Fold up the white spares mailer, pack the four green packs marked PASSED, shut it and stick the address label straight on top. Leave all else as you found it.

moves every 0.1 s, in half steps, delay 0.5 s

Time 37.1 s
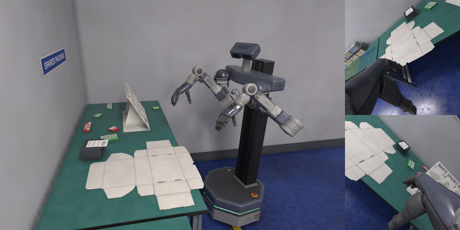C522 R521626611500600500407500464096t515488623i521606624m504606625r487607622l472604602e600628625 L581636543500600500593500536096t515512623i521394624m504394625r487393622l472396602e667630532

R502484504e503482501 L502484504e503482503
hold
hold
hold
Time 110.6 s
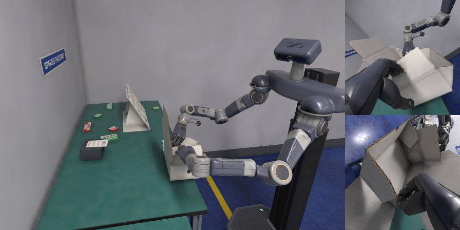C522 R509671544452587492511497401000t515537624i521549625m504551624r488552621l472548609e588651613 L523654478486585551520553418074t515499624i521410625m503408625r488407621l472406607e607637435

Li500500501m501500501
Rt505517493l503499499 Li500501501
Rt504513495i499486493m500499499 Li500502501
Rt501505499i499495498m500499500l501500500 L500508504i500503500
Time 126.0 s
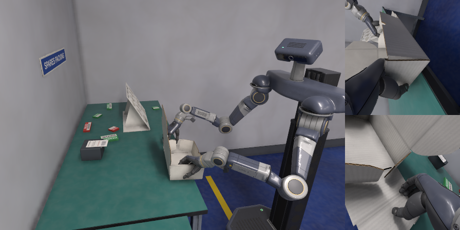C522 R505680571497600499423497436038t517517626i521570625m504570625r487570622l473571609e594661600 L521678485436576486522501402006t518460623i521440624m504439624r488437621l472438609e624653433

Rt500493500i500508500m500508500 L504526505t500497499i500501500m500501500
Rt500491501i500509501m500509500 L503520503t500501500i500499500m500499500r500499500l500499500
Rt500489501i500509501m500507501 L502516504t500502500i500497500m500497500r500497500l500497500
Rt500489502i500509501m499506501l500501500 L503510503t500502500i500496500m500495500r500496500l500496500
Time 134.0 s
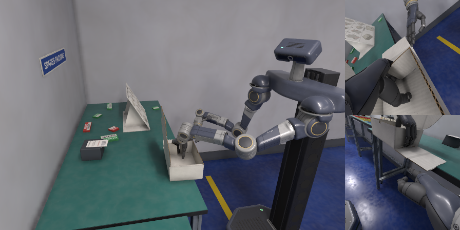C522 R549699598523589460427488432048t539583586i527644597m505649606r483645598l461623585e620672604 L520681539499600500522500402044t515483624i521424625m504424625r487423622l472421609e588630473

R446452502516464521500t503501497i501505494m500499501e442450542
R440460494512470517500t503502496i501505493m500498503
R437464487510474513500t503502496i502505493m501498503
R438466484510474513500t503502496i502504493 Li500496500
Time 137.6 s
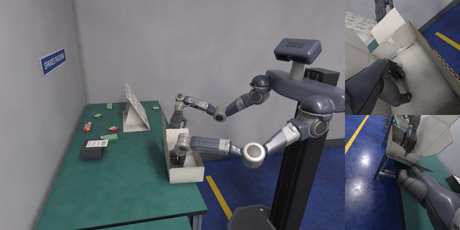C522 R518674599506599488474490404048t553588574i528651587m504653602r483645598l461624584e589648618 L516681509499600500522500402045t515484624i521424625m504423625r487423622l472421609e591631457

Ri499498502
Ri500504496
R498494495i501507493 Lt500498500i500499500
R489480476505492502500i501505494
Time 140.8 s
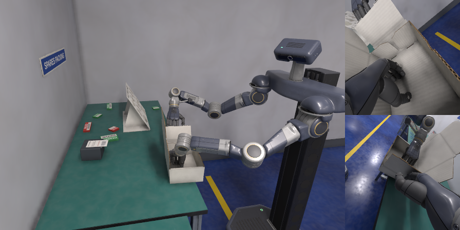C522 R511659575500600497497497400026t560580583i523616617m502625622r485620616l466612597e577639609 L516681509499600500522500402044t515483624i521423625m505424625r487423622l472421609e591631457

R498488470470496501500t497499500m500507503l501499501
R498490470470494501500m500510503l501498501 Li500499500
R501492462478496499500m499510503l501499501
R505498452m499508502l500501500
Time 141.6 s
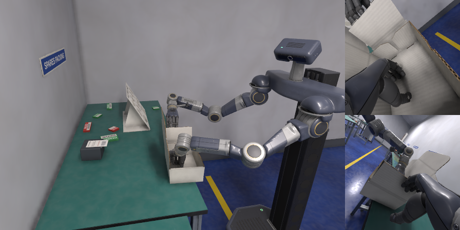C522 R509653560502587451504451413071t516501625i521591626m505584624r488593622l472593608e576642603 L516681509499600501522501402044t515483624i521424626m505424625r487423622l472421609e591631457

R507538462510506508500i500502500
R507546471517508512500i501502500e523528498 Li500499500
R505550482524506513500i500501500
R502552495526504510500i500500499
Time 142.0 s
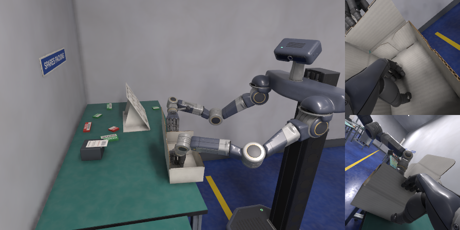C522 R511653549501585447504447415075t515502625i521592626m504592626r488593622l472594607e577646598 L516681509499600500522500402044t515483624i521423625m505424625r487423622l472421609e591631457

R500540500520502506500
Lt499498499i500501500
Rm500498500 Lt499499499m499498500
Lm499497501
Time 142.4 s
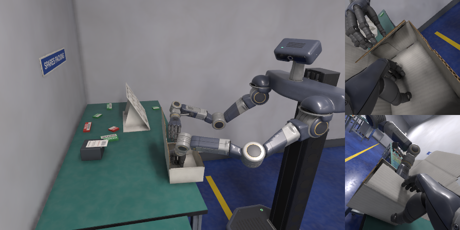C522 R512661541493588453504453412076t515502625i521593626m504592626r488593622l472594607e582653596 L516681509499600499522499402043t515482625i521423625m505424625r487423622l472421609e591631458

Ri501497501m500499500 Lt499499500i500502501
R500508496504498498500t500504500i500497501r500495500l500497501 Lt499499500
R500508489508498499500 Li500502501m500496501
R497506484508496499500l500495502 Lt499499500i500502500
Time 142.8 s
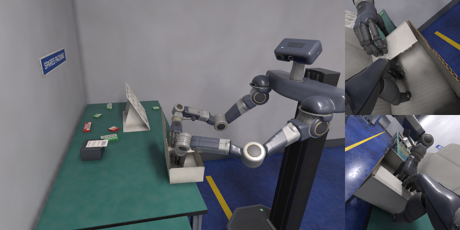C522 R512668541486592464505465407077t515502625i521594624m504594625r488593622l472594607e584655596 L516681509500600499522499403042t515481625i521422625m505426625r487423622l472421609e591631458

R496506482508496499500t500503500m500500501r500495500l500492501
R497506484509496500500t500504500r500495500l500493501 Lt499500500m500495500
R497506484509494500500r500495500 Li500502500
R500508489511496500500t500503500r500495500l500497499 Li500503500
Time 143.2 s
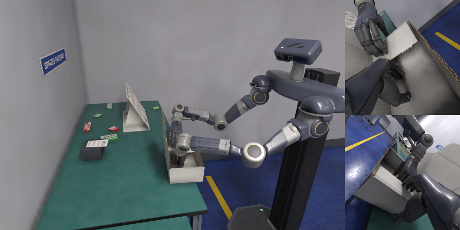C522 R512668541487593464505465407076t515502625i521593625m504594625r488592622l472593608e584655596 L516681509499600500522500402043t515482624i521423626m504425625r487423622l472421609e591631457

R498514496511498500500t500503500r500495500l500497500 Lt500500501m500495500
R501522502511500500500t500503500r500495500l500496500
R500526504513500499500t500504500r499500500l500495500 Lm500494500
R500526504513500501500m500500499 Lt500501501
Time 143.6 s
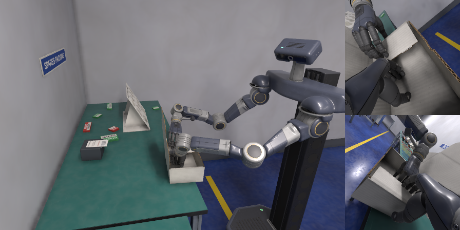C522 R511668538488594469507469405071t515507625i520592625m504593626r488585622l472584610e582653595 L516681509499600501522501402043t515482624i521423626m504425625r487423622l472421609e591631457

R500522504513500501500t500504500r500501500l500496500 Lt500501500i500504500m500497500
R500518504515500500500l500495500 Lm500503500
R499518503516500502500t500504500l500495500
R501518502513500501500l500495500 Lm500503500
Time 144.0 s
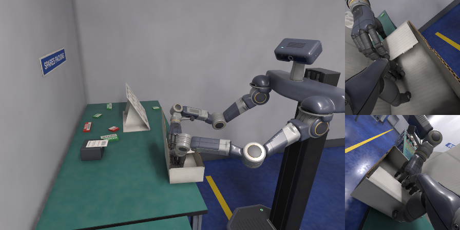C522 R511670537488596474509475404067t515510625i520591625m504593626r487582622l472581609e580651594 L516681509499600500522501403042t515481624i521422626m504425625r487423622l472421609e591631457

R501516502513500499500t500503500l501500500 Li501502500
R501514502511500500500t500503500
R500512504511500500500t500503500l501501500
R500510509511500500500t500503500
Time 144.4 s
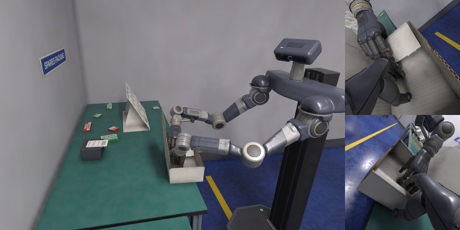C522 R511674538487598483510484402062t515514625i521591625m504592625r487583621l472575609e580651594 L516681509499600500522500402046t515484625i521425626m504421625r487423622l472421609e591631458

R500508511511500500500t499503500 Li500501499m500498500
R500506509t499503500 Lm500499500
Rt500503500l499500500 Lt499498500
R500502504502502499500t500503500l500499500
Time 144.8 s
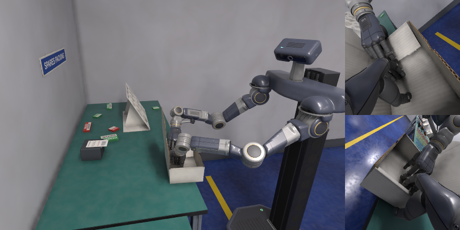C522 R511677539486599492510493401059t515518625i521591625m504592625r487583622l473573609e580651594 L516681509499600500522501402044t515483624i521424626m504425625r487423622l472421609e591631458

Rt500503500l500499500 Li500499500
Rt500503500l500499500 Li500499501
Rt500503500 Li500498501
Rt500503500 Li499498501
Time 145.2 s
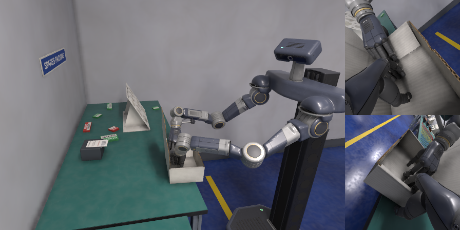C522 R511679541486599498510499401056t515521625i521591625m504593625r487583622l473575609e579650594 L516681509499600500522500402044t515483624i521425625m504424625r487423622l472421609e591631458

Rt500503500
Rt500503500
R501500502t500503500 Lt500499501i500497501
R500500504t500503500
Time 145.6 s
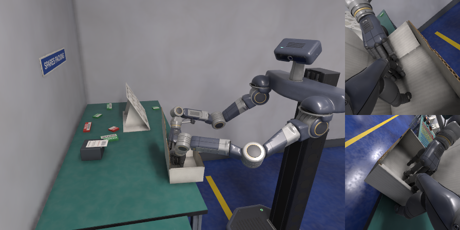C522 R511679541486599499509500400052t515524625i521591625m504593625r487583622l472575609e579650594 L516681509499600500522500402043t515483624i521425625m504423625r487423622l472421609e591631458

R500500504t500503500
R498500505500500500500 Li500496500
R498498505t500502500l501499500
R499498507t500502500
Rt500502498i500497500m500498500r500502500l500510500 Lt500501500
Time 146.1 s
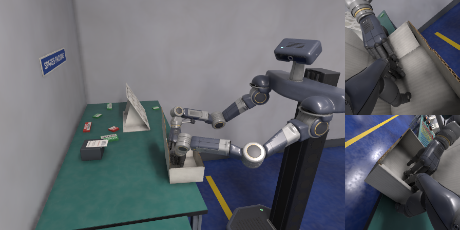C522 R511679541486599499509500400048t515529625i521591625m504593625r487583622l472575609e579650594 L516681509499600500522500402043t515482624i521425625m504423625r487423622l472421609e591631458

Rt501518493i500488500m500492500l500511500
Rt504532485i500479499m500488500r500499500
Rt504534482i500477498m500488499r501494500l500503500
Rt504526485l500498501
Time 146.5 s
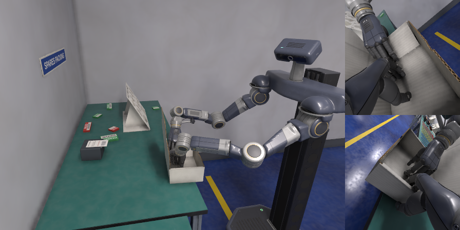C522 R511679542486599499510500400045t515532625i521591625m504593625r487583622l472576609e579650595 L516681509499600500522500402043t515482625i521424625m504423625r487423622l472421609e591631458

Rt504527484i499478496m501491498r500494499 Li500496501
Rr500494499
Rt504528484i499478496m500492499
Rt504528484m500494499r500495500
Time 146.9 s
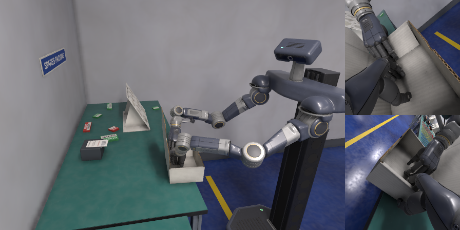C522 R510679543486599499509500400026t516543621i521583626m504586625r487585622l472588609e579650595 L516681509499600500522500402043t515482625i521424625m504424625r487423622l472421609e591631458

Rt504528485i500483497m500495500r500495500l500501500 Li500494500
Rt504527484i500484496m500495499r500495500 Lt499499499
Rt504526484i500488497m500495499r500495500
Rt504527484i500487497m500495499r500495500l500501500
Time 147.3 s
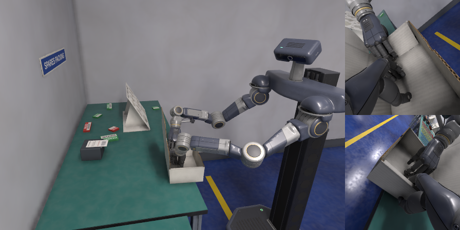C522 R510679544486599499509500400018t516546620i521579625m504580624r487580621l473586610e579650595 L516681509499600500522500402044t515483625i521425625m504424625r487423622l472421609e591631458

Rm500497500r500498500 Lt500499500i500495501
Rr500501500 Lt500494500i500500501m500501500
Rt504528482r500502500 Lt501489499i500504500m500502500
Rm500497499r500500499 Lt501485498i500506499m500503499
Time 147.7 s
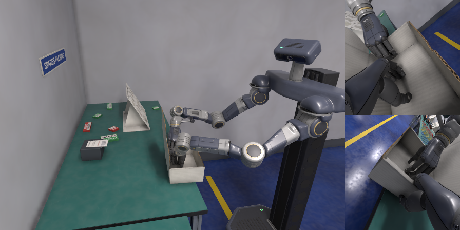C522 R510679545486599499509500400005t516552619i521570624m504573623r488574621l472587610e580650595 L516681509499600500522500402045t515484625i521424625m504424625r487423622l472421609e591631458

Rr500497499 Lt501486498
Rt503527483r500495499 Lt501491499i500504500m500501500
R505498487498498505500t502522487i499489497m500498499r500496500 Lt500499501i500500501m500499501
R505500487496500521500t501517491i499492498m500499500r500498500 Lt500503501i500498501
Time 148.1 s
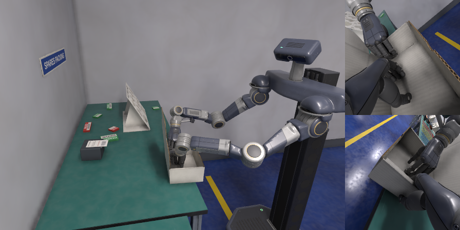C522 R510679545486599499509501400004t516552620i521570625m504572624r487573621l472588610e579650595 L516681509499600500522500402045t515485624i521425625m504424625r487423622l472421609e591631457

R507500486496500535500t501514493i500494499m501500500r501500500 Lt500504501m500498501
R508502483495500542500t500512494i500495499m500501500r500501500l501501500 Lt500505501i500496501
R505504482495498542500t500511494i500496499l500502499
R506504484497498541500t500511494i500497499r500499500 Lt500505501
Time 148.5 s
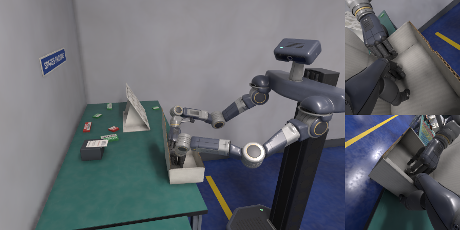C522 R510679544485599499509501400004t516552620i521571625m504572624r487573621l472588610e579650595 L516681509499600500522501402032t515475623i521428624m504427624r487423622l472421609e591631457

R506504489497498541500i500498499m500501500l500501500e558540502
R507508490497498541500t499515494i500497500m500499501r500498500l500499500e565540499 Lm500498500
R506512493497498537500t498518493i500498500m500499500r500498500 Lt500505501
R506524493497496523500t499517493i500496499r500498500l500499500
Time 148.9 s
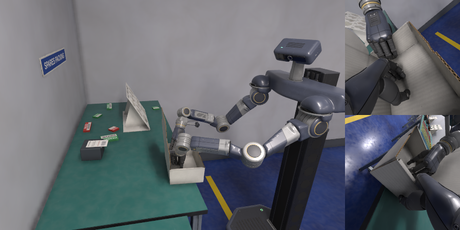C522 R510679543461592497509500400006t516551621i521570625m504573624r488573621l473588610e588658597 L516681509499600500522500402033t515476623i521429625m504426625r487423622l472421609e591631457

R503534492499496512500r500498500l500499500
R500544491
R501550493
hold
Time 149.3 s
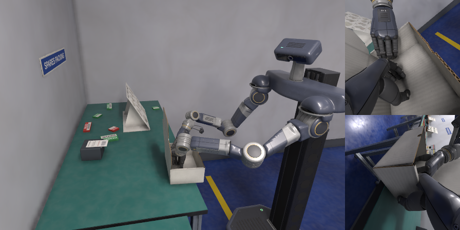C522 R510677542437578495508500400008t519548623i521568624m504573624r488572621l473588609e599666597 L516681509499600501522501402034t515476623i521429625m504426625r487423622l472421609e591631458

Rt499516493l500499500
hold
hold
R501540493508492512500t500515494i500498500r500500499 L502484490
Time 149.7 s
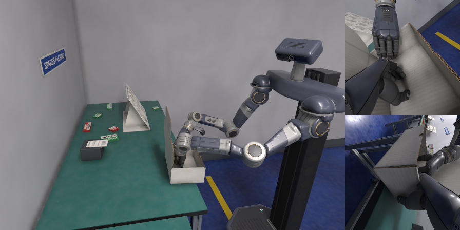C522 R510677542435576495506499400007t519548623i521568624m504572624r488570621l473587609e603668597 L516681509499600500522501402034t515476623i520429625m504426624r487423622l472421609e591631458

R500532491517492512500t500513494i500499500m500501500 L505446482
R498520495517494514500t501509496i500498500m500501501r500498500 L503416481502502499500t500504501i500498500m500499501e496466471
R500508496519494513500t501508496i500498500m500501501r500499500 L505410482t500502500e491456475
R499502498519496513500t501507497i500499500 L505408482500502500500
